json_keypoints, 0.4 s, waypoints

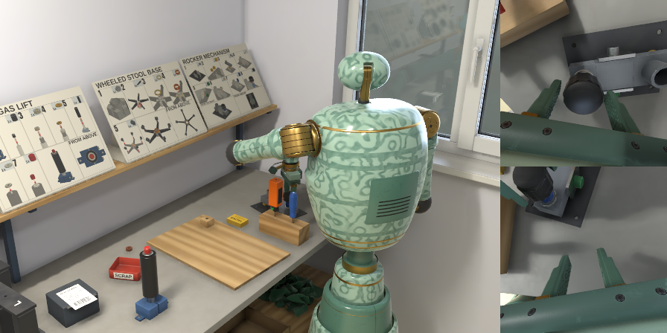R 364 -63 94, 35 36 -86, 71 -71 0, 40. L 427 74 94, 0 -1 -100, 99 -11 0, 66. Base. Camera -1556 1062 1164, 85 -35 -39, -38 -93 0
{"right": {"points": [321.7, -105.7, 197.3, 343.0, -41.3, 93.8, 385.6, -84.0, 93.5]}, "left": {"points": [427.3, 75.0, 213.8, 470.1, 69.4, 93.9, 384.5, 79.1, 93.8]}, "base": [0.0, 0.0, 0.000]}

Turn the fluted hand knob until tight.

{"right": {"points": [321.7, -105.5, 197.3, 342.9, -41.1, 93.8, 385.6, -83.8, 93.6]}, "left": {"points": [426.8, 75.7, 213.1, 456.7, 72.1, 93.1, 396.8, 77.7, 93.1]}, "base": [0.1, -0.1, 0.000]}
